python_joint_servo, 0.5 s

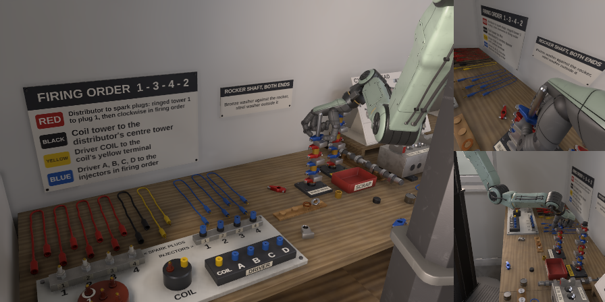R joints 12 27 74 41 -93 -47, 645 33 998, -23 23 -94, 69 72 1, 23, tips 22 27 128, 22 85 130, 8 53 85, -14 50 76. Torso joints 812. Base. Camera -559 438 1501, 91 -6 -41, -6 -100 2
arm.servo_j([0.218, 0.470, 1.286, 0.714, -1.621, -0.828])
arm.gripper.move(0.023)
arm.move_thumb(0.022, 0.027, 0.128)
arm.move_index(0.022, 0.085, 0.130)
arm.move_middle(0.008, 0.053, 0.085)
arm.move_ring(-0.014, 0.050, 0.076)
torso.move(0.812)
base.move(0.000, 0.000, 0.000)

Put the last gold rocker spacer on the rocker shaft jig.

arm.servo_j([0.247, 0.540, 1.253, 0.713, -1.654, -0.803])
arm.gripper.move(0.021)
arm.move_thumb(0.022, 0.029, 0.129)
arm.move_index(0.022, 0.084, 0.130)
arm.move_middle(0.008, 0.052, 0.089)
arm.move_ring(-0.013, 0.048, 0.079)
